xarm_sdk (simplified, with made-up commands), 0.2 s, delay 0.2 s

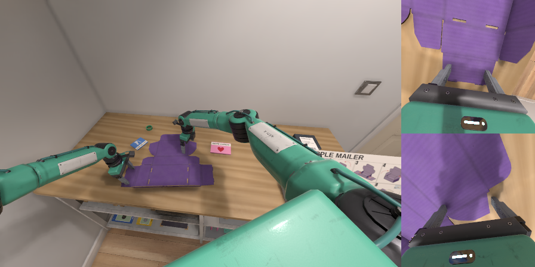R 741 -208 15, -3 3 -100, 69 -72 -5, 110. L 665 152 16, -8 -19 -98, -93 38 0, 80. Base. Head -23 45. Camera 123 -33 749, 66 -28 -70, -39 -92 0
right.set_servo_cartesian([740.5, -207.6, 15.0, -177.3, -0.1, 43.6])
right.set_gripper_position(850)
left.set_servo_cartesian([665.2, 151.9, 16.1, 180.0, -11.9, -112.3])
left.set_gripper_position(619)
base.move(0.0, 0.0, 0.0)
head.move(-22.9, 44.7)

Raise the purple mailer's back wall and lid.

right.set_servo_cartesian([737.2, -197.0, 13.2, -176.4, 0.3, 41.1])
left.set_servo_cartesian([664.7, 151.3, -7.5, 180.0, -12.0, -112.3])
base.move(0.1, 0.0, 0.0)
head.move(-22.8, 44.7)
